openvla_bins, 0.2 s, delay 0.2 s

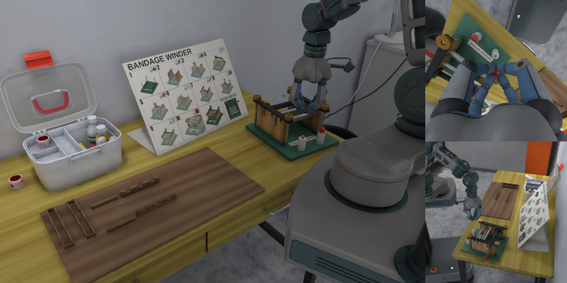R 277 -101 1052, 0 86 52, -88 24 -40, 13, tips 0 -16 156, 16 0 156, 0 16 156, -16 0 156. Base. Camera 624, 0 -85 -52

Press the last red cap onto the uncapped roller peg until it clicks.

128 144 138 128 128 128 1 128 128 128 128 128 128 128 128 128 128 128 128 128 128 128
